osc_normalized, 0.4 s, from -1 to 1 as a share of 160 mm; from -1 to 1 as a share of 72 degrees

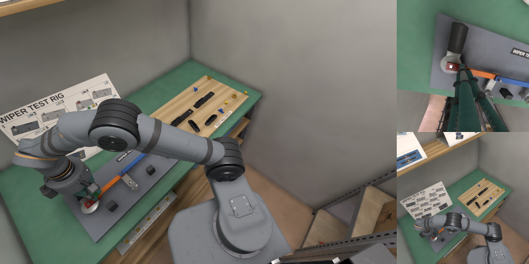R 350 428 65, 1 1 -100, 100 -2 1, 16. Camera 8 140 730, 57 -21 -79, -35 -94 0

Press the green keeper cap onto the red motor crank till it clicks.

[-0.001, 0.002, 0.085, 0.000, 0.000, 0.000, 1.00]
